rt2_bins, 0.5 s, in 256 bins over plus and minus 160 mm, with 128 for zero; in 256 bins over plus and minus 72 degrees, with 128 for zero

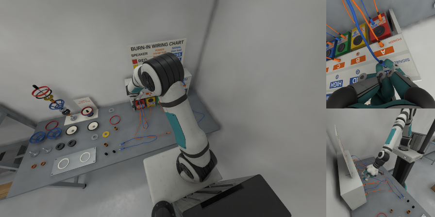R 696 150 252, 60 -12 -79, 79 21 57, 27, tips 0 39 60, -15 10 72, 14 8 143, -8 5 141, 11 1 75. Base. Camera 13 164 918, 57 -20 -80, -33 -94 0

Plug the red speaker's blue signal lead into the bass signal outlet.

0 139 127 128 128 128 128 235 128 128 128 128 128 128 128 128 128 128 128 128 128 128 128 128 128 128
